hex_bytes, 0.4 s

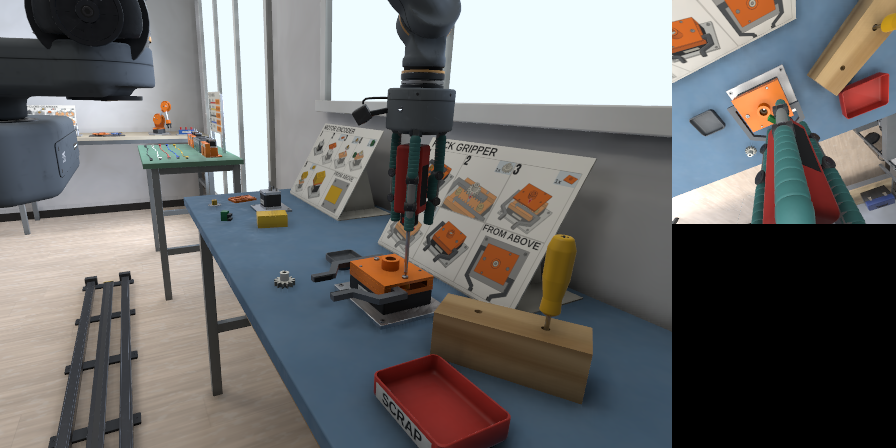R 125 179 648, -1 100 0, 71 1 -71, 47. Base. Camera 1199, 0 29 96, 100 -2 0

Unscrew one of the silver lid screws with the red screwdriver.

7F980187A800800800BB4800800800
